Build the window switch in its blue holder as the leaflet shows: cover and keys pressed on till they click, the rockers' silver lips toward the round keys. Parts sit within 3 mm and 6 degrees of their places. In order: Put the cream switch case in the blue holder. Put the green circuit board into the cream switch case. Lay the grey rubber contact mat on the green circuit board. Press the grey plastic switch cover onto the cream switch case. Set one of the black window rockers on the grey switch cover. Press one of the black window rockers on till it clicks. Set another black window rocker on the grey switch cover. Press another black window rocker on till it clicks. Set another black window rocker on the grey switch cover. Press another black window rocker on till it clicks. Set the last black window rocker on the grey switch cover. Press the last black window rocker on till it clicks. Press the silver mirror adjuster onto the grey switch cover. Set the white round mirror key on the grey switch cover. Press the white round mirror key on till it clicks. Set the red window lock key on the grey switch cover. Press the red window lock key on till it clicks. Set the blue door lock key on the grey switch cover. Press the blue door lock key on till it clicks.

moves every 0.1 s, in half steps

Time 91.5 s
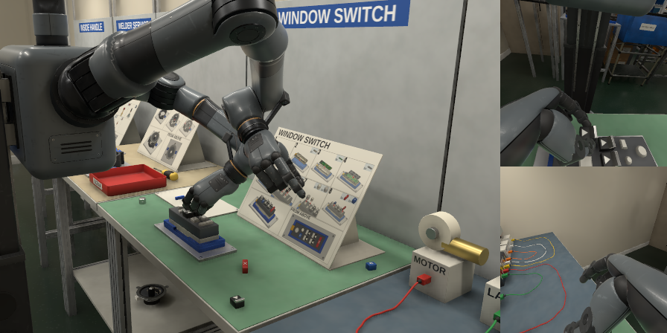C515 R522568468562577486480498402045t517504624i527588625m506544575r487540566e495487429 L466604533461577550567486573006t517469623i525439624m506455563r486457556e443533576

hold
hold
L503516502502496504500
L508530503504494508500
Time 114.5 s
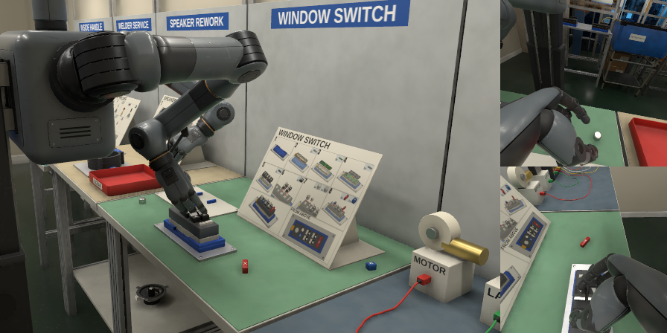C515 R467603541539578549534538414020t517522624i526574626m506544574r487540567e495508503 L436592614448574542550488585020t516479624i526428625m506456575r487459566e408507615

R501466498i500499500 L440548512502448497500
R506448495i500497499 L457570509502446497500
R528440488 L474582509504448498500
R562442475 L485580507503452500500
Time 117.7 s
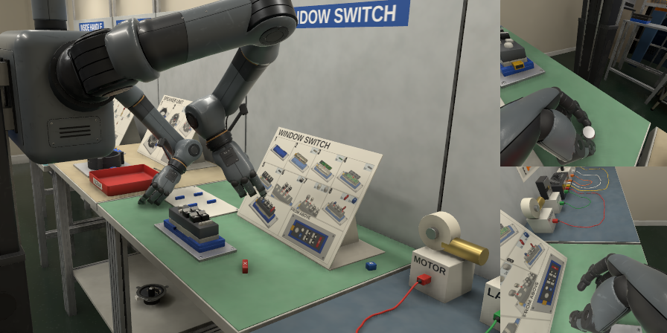C515 R504587523538578549533538414019t517522624i526571625m506544574r487540567e505488463 L416628614433574508495485599008t516471624i525436625m506456575r487459566e393528619

Lt501489497i499511496m500500497r500500498
Lt503482494i499517493r500500497
L500496500t503481494i499518493m500500497
L498472499t503481494m500500497r500500497
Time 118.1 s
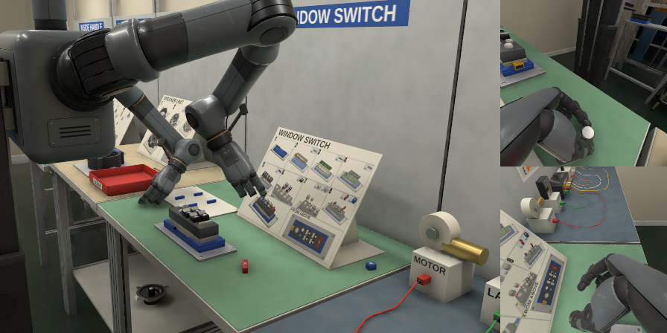C515 R504587523538578549533538414019t517522624i526571625m506544574r487540567e505488463 L415627614433574508496485599006t515469623i525438625m506456572r487459564e393528619

L501444496m500500497r500500497
L508422486500496500500t505482494i499518493m500500497e479444512
L516410470499490502500m500500497r500500497e479440509
L534418448499488502500
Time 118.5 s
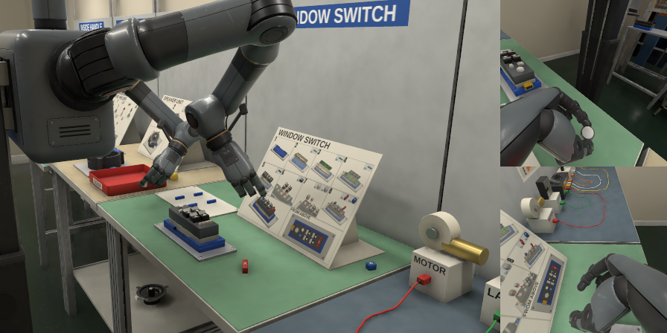C515 R504587523539578549533538414019t517522624i526571625m506544574r487540567e505487463 L419609610433574505491485598006t514469623i525438625m506456568r487459560e388517622

L551438428499490502500m500500497r500499497
L561460413499490502500
L566478407500488500500m500500497r500499498
L567490405500488500500
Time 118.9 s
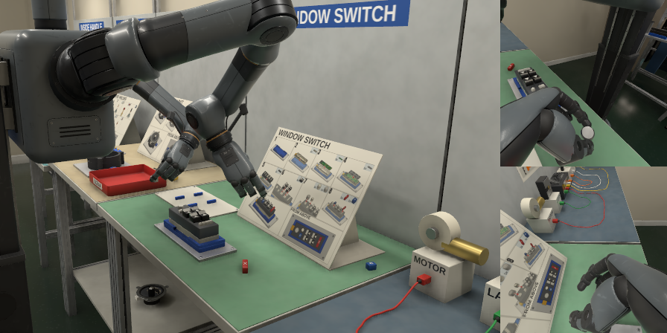C515 R504587523538578549533538414019t517522624i526571625m506544574r487540567e505487463 L432601590433574500483485597006t514469623i525438625m506456565r487458557e392514621

L568498406500490500500
L568502406498490499500t506482495m500499499r500499499
L566504409498488499500e557516479
L560506418500488500500
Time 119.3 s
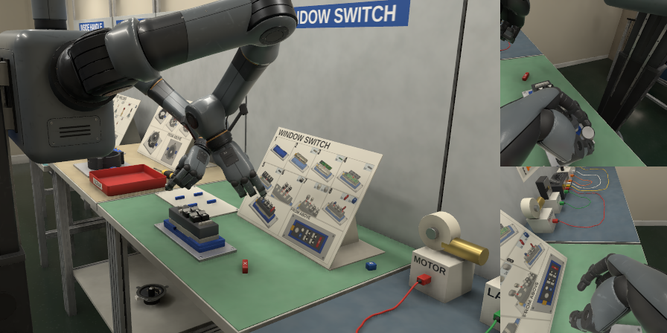C515 R504587523539578549533538414019t517522624i526571625m506544574r487540567e505487463 L447602570433574494475485596006t515470623i525438625m506455563r486457556e404517617

L552510429501492498500
L541518445500494497500
L529522462498496499500
L515516482
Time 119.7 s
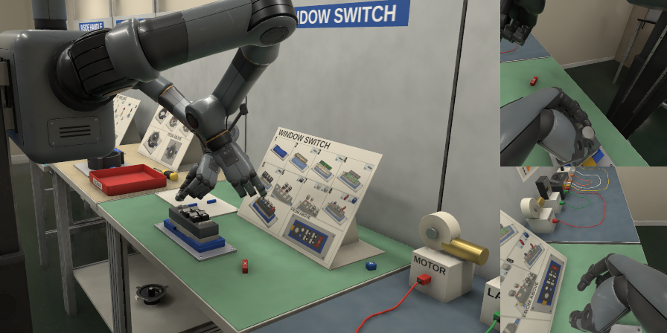C515 R504587523539578549533538414019t517522624i526571625m506544574r487540567e505487463 L455605559433574492472485595007t515470623i525438625m506455563r486457556e413522612

hold
L500500500
hold
L498500499501500498500
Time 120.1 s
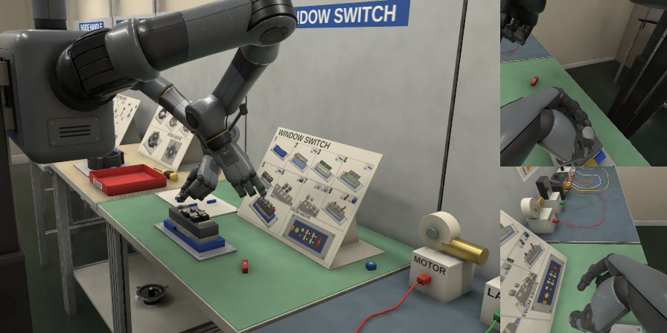C515 R504587523538578549533538414019t517522624i526571625m506544574r487540567e505487463 L455606558433574491472485595007t515470623i525438625m506455563r486457556e414523611

L499506502504500498500
L498512503507500497500t506481494
L498516503
L499516502
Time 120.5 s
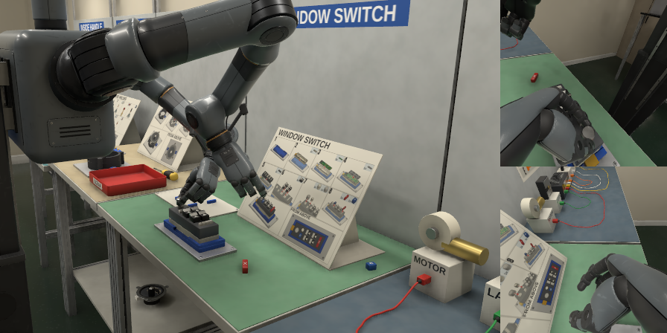C515 R504587523538578549533538414019t517522624i526571625m506544574r487540567e505487463 L455608559434575494471483594007t516470623i525438625m506455563r486457556e414523611

L500516500
L501514498
L500514500
L500514500
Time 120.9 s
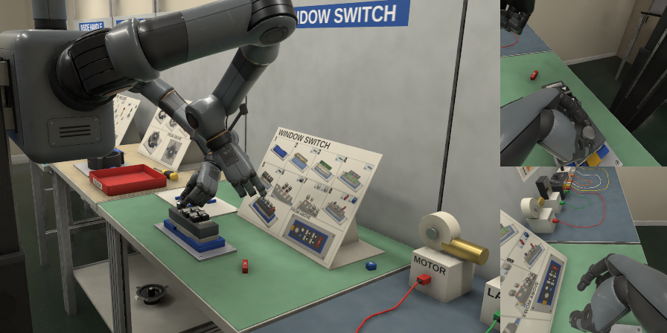C515 R504587523538578549533538414019t517522624i526571625m506544574r487540567e505487463 L455611559434575494472483594007t517470624i525438625m506455563r486457556e415525611

L500512500
L498510499
hold
hold
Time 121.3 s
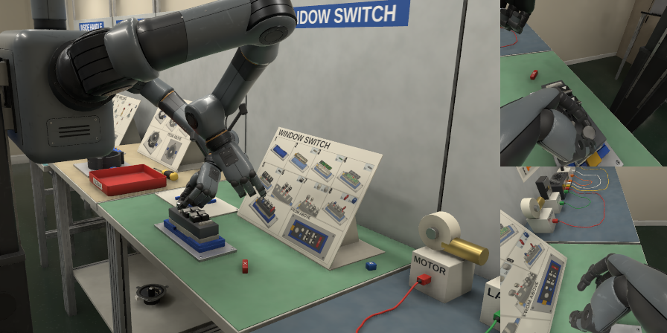C515 R504587523539578549533538414019t517522624i526571625m506544574r487540567e505487463 L455611559434575494472483594007t518471624i525439624m506455563r486457556e415525610

L497502500t502485496i499513496
L497498500t501495499i500504499
L497496500t500501500i500499500
L497492500t501502500
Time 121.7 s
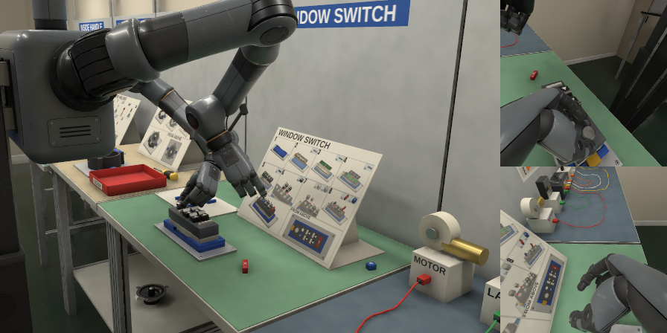C515 R504587523538578549533538414019t517522624i526571625m506544574r487540567e505488463 L455611559434575494472483594010t517472624i525437625m506455563r486457556e414525611

L497486500t501502500i500499500
L500480500t501502500i500499500
L500476500t500504500i500496500m500500502r500501502
L502470501i500495500m500501506r500501505
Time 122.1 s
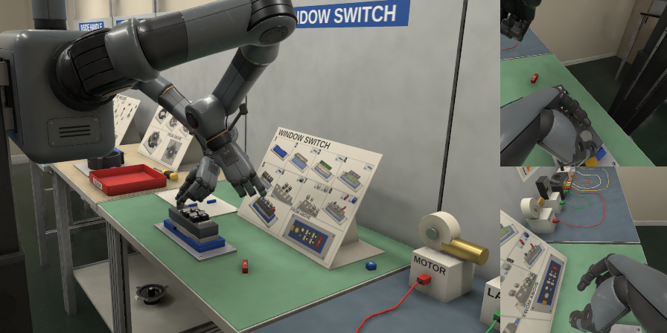C515 R504587523539578549533538414019t517522624i526571625m506544574r487540567e505487463 L455606559434575494472483594014t518475624i525434625m506455564r487458557e414522612

L506462509500496500500m500502507r500503506
L512458518500490500500t499501500m500501507r500502506
L520464534500478500500m500500506r500501505
L530474551500466500500r500500504
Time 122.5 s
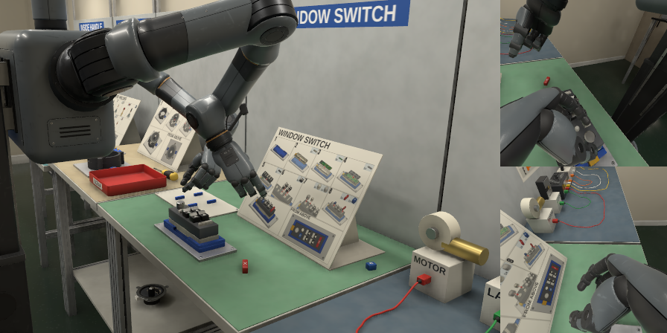C515 R504587523538578549533538414019t517522624i526571625m506544574r487540567e505487463 L458599563435575488463483591016t517477624i526431625m506457572r487460564e410518614

L540484565500454500500
L546490574500448500500
L545494578500446500500
L546496577501444498500
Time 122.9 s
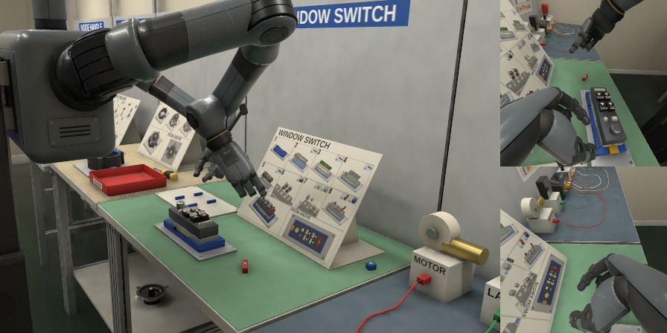C515 R504587523538578549533538414019t517522624i526571625m506544574r487540567e505487463 L469596580446575462429482568017t517477624i526431625m506456574r487460566e403518617

L546498577501444498500
L546500577501444498500
L546500577501444498500
L546504577500444500500
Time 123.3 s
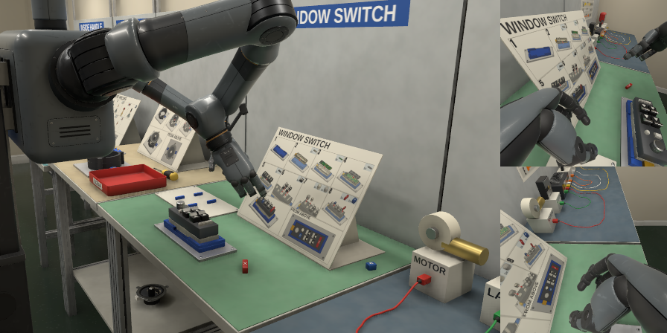C515 R504587523538578549533538414019t517522624i526571625m506544574r487540567e505487463 L479596595463576446409482537017t517477624i526431625m506456574r487460566e397519619

L546510574500444500500
L544514573501444498500
L544524573503444500500
L542534569502444501500
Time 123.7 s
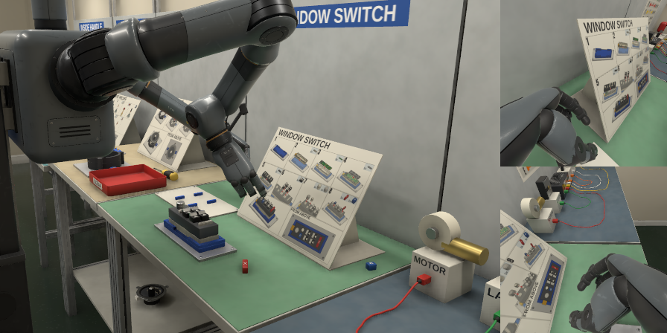C515 R504587523538578549533538414019t517522624i526571625m506544574r487540567e505487463 L491600613492576435402481491017t517477624i526431625m506456574r487460566e395522620

L538548561500444500500
L532558552501446498500
L524566539501448498500
L518566527500454500500
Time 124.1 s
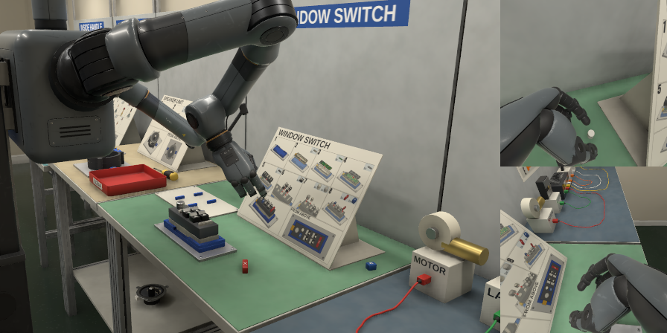C515 R504587523538578549533538414019t517522624i526571625m506544574r487540567e505487463 L497611624515576436412481457017t517477624i526431625m506456574r487460566e395529618

L513560516502466501500
L509548511503478500500
L505528503
L501510498
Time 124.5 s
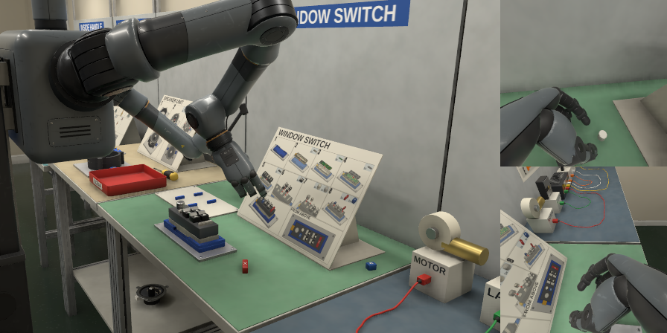C515 R504587523538578549533538414019t517522624i526571625m506544574r487540567e505487463 L499621627526576440421481442017t517477624i526431625m506456574r487460566e395536616

hold
L500500497500500500500
L502500497t500497500i500503500
L510506485t500494499i499504499
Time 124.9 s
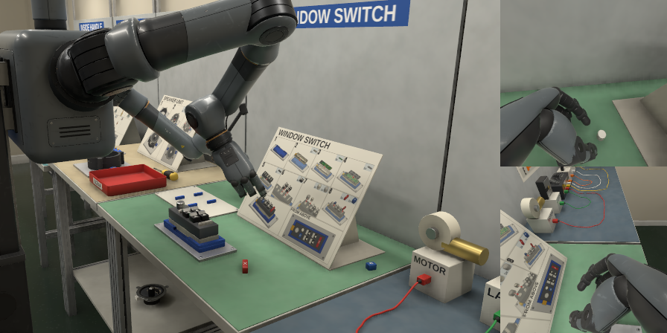C515 R504587523539578549533538414019t517522624i526571625m506544574r487540567e505487463 L499621626526576440421481442015t517476624i525432625m506456574r487460566e396536616

L521514473498500499500t500498500i500502500
L523520470
L520524472498500499500t500501500
L513522482498498499500
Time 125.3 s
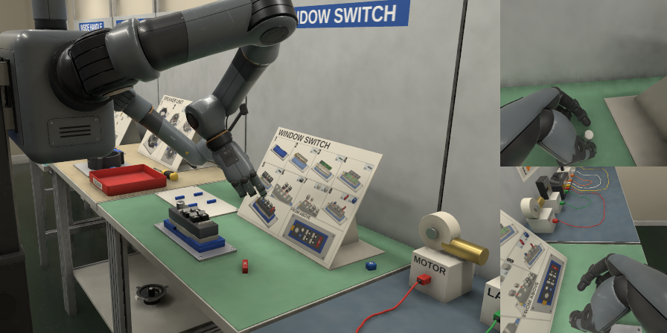C515 R504587523538578549533538414019t517522624i526571625m506544574r487540567e505487463 L504626620526575439421481442013t517474624i525433625m506456574r487460566e399539614

L506520492498498499500
L501514498498500499500
hold
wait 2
Lt500495500i499505500
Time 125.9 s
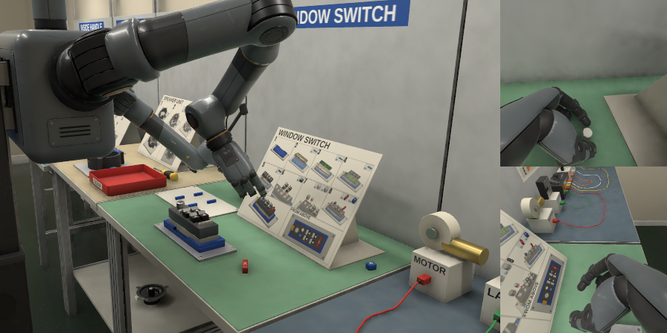C515 R504587523538578549533538414019t517522624i526571625m506544574r487540567e505487463 L504628620527574439421481442013t517474623i525433625m506456574r487460566e400542612

hold
Li499505500
Lt500496500i499506500
Lt500496500
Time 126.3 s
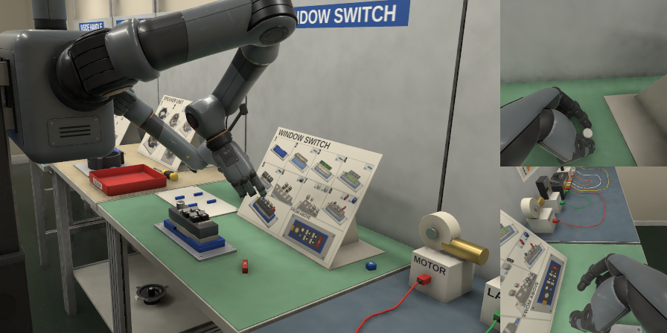C515 R504587523538578549533538414019t517522624i526571625m506544574r487540567e505487463 L504628620527574439421481442005t517469623i525439625m506456574r487460566e400542612

hold
Lt501496499i500506498
Lt501490497i499511496m500500497r500500498
Lt502485495i499516493r500500497
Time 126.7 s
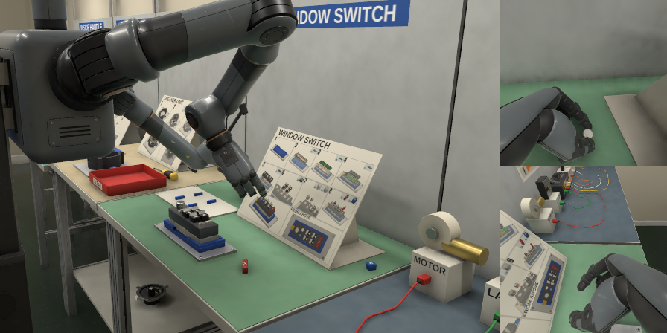C515 R504587523538578549533538414019t517522624i526571625m506544574r487540567e505487463 L504628620527574439421481442003t517468624i525441625m506456574r487460566e400542612

Lm500500497
L500484500t503484495i499516494m500500497r500500497
L498458499t503486496i499513496m500500497r500500497
L491432499t503491498i499508498m500500497
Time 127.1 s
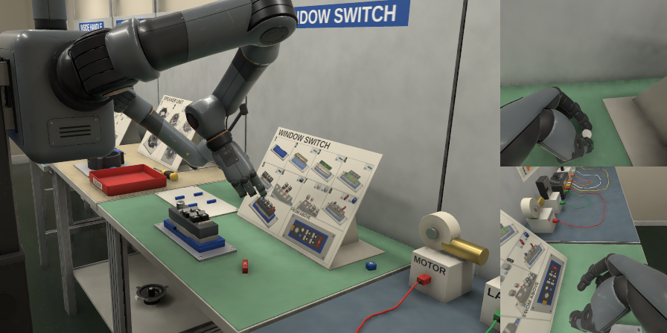C515 R504587523538578549533538414019t517522624i526571625m506544574r487540567e505487463 L504624620527574439421481442001t515467623i524442625m506456570r487460562e399539614

L481412499t503492498i499507497m500500497r500500497
L460408501t503490497i499510496m500500497e456400535
L431418505t503488497i499511496m500500497r500499497e435400530
L404446501t504487496i499513495m500500497e412432521
